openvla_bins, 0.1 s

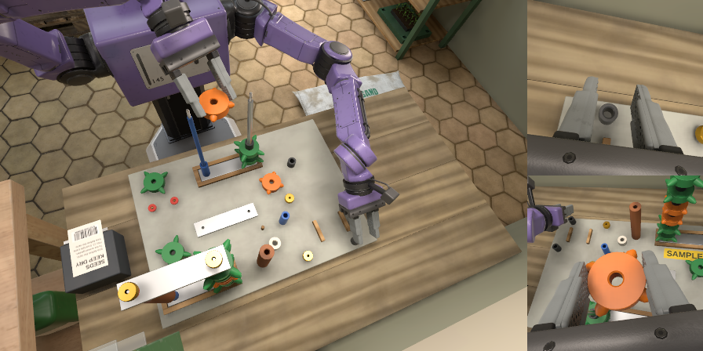R -87 -130 508, 43 82 38, -79 54 -29, 53. L 253 146 711, 23 92 31, -93 30 -20, 35. Base. Camera 786, 6 -40 -91

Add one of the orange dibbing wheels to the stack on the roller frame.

139 121 136 127 133 139 118 128 128 128 128 128 128 96 128 128 128
